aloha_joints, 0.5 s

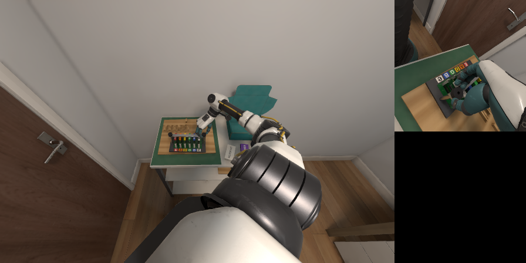R joints 4 58 82 95 -82 -80, 362 -471 125, 0 1 -100, 32 95 1, 26, tips 14 26 125, 24 67 125, 6 67 125, -10 43 56, -22 42 51. Torso joints 458. Base. Head -47 49. Camera 42 -64 754, 44 -48 -76, -74 -68 0
[0.063, 1.018, 1.440, 1.651, -1.434, -1.399, 0.27, 0.014, 0.026, 0.125, 0.024, 0.067, 0.125, 0.006, 0.067, 0.125, -0.010, 0.043, 0.056, -0.022, 0.042, 0.051, 0.458, 0.000, 0.000, 0.000, -0.827, 0.862]

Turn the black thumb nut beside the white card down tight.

[0.326, 0.839, 1.251, 1.414, -1.875, -1.799, 0.24, 0.013, 0.028, 0.123, 0.024, 0.067, 0.125, 0.006, 0.067, 0.125, -0.010, 0.043, 0.056, -0.021, 0.041, 0.051, 0.458, 0.000, 0.000, 0.000, -0.827, 0.861]
